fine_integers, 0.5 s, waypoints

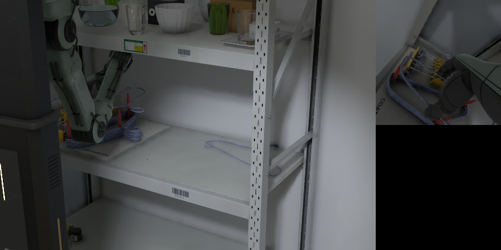R 582 212 164, 6 8 -99, 32 94 10, 91, tips 19 1 149, 30 110 150, 8 113 150, -13 51 67. Base. Camera -1274 -1101 901, 84 41 -35, 44 -90 -1
58177,21211,16426,5104,30547,1434,9145,1851,54,14906,3037,10965,14990,795,11252,15003,-1344,5141,6701,0,0,0

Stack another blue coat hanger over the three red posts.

57491,23518,16219,3387,30787,621,7653,2056,2452,15006,2952,9834,15035,768,10098,14893,-1340,5100,6724,1,1,1
